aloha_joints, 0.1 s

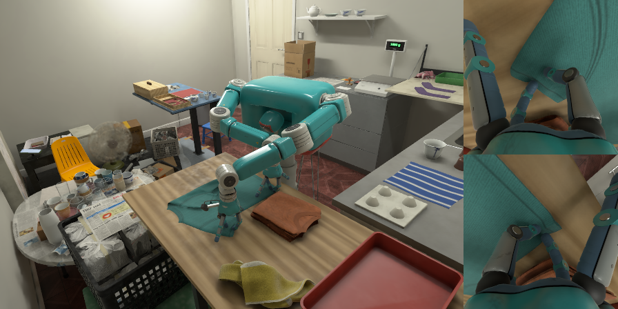R joints 89 -4 -83 76 84 -80 17, 323 137 14, 0 -1 -100, 18 98 -1, 6, tips 0 -9 123, 97 0 108, 0 10 123, -92 0 112. L joints 87 20 -97 37 -73 72 -46, 617 148 14, 4 0 -100, 21 -98 0, 17, tips 0 15 123, 93 0 111, 0 -16 123, -96 0 108. Torso joints 472. Base. Camera 1218 755 760, -64 -61 -46, -66 75 -7
[1.522, 0.348, -1.684, 0.641, -1.282, 1.256, -0.807, 0.14, 0.000, 0.015, 0.123, 0.093, 0.000, 0.111, 0.000, -0.016, 0.123, -0.096, 0.000, 0.108, 1.551, -0.061, -1.449, 1.322, 1.469, -1.401, 0.294, 0.05, 0.000, -0.009, 0.123, 0.097, 0.000, 0.108, 0.000, 0.010, 0.123, -0.092, 0.000, 0.112, 0.472, 0.000, 0.000, 0.000]

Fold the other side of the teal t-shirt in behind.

[1.519, 0.326, -1.681, 0.604, -1.279, 1.261, -0.822, 0.06, 0.000, 0.009, 0.123, 0.096, 0.000, 0.109, 0.000, -0.011, 0.124, -0.097, 0.000, 0.108, 1.547, -0.053, -1.452, 1.336, 1.466, -1.400, 0.300, 0.00, 0.000, -0.004, 0.123, 0.097, 0.000, 0.108, 0.000, 0.005, 0.123, -0.096, 0.000, 0.108, 0.472, 0.000, 0.000, 0.000]
